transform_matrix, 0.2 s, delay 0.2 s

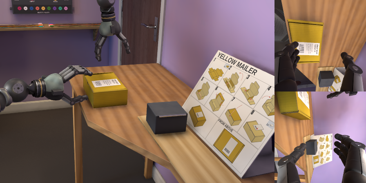R 492 -231 970, 97 22 -8, 8 3 100, 80, tips 0 -50 145, 23 48 147, 0 48 147, -23 47 147. L 663 23 1009, 15 -1 -99, 99 2 15, 120, tips 0 70 145, 23 -67 147, 0 -68 146, -23 -68 147. Base. Camera 316 -1279 1386, 31 87 -38, 95 -32 5
right matrix: -0.221 0.079 0.972 0.492 0.975 0.031 0.220 -0.231 -0.013 0.996 -0.084 0.970; gripper: 0.080; thumb: 0.000 -0.050 0.145; index: 0.023 0.048 0.147; middle: 0.000 0.048 0.147; ring: -0.023 0.047 0.147
left matrix: -0.015 0.989 0.145 0.663 1.000 0.017 -0.008 0.023 -0.010 0.145 -0.989 1.009; gripper: 0.120; thumb: 0.000 0.070 0.145; index: 0.023 -0.067 0.147; middle: 0.000 -0.068 0.146; ring: -0.023 -0.068 0.147
base: 0.000 0.000 0.000

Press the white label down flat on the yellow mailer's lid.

right matrix: -0.221 0.079 0.972 0.492 0.975 0.031 0.219 -0.231 -0.013 0.996 -0.084 0.970; thumb: 0.000 -0.049 0.145; index: 0.023 0.047 0.147
left matrix: -0.016 1.000 0.002 0.643 1.000 0.016 -0.010 0.052 -0.010 0.002 -1.000 1.037; index: 0.023 -0.068 0.147; ring: -0.023 -0.067 0.147
